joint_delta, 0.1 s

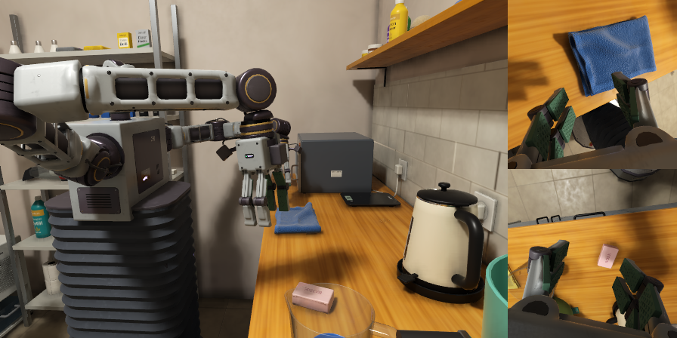R joints -21 117 28 103 -69 84 -132, 535 -431 227, 11 -3 -99, 40 92 2, 76. L joints 91 62 -87 105 -74 74 -138, 570 212 121, 9 -40 -91, 0 -92 40, 66. Torso joints 325. Camera 565 -1004 434, -9 97 -21, 100 9 -3

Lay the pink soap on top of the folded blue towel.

R497508504501501497502500 L500500500500500500500499
